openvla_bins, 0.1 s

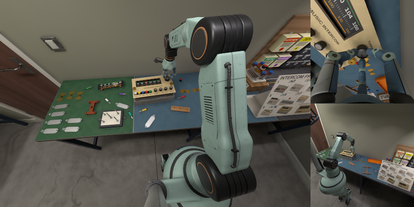R 91 -201 766, 1 50 86, 74 -58 34, 24, tips 0 -20 146, 17 10 147, -17 10 146. Base. Head -5 60. Camera 713, 0 -50 -87

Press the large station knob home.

128 131 132 128 128 128 13 128 129 128 127 128 128 129 128 128 128 128 128 128 128
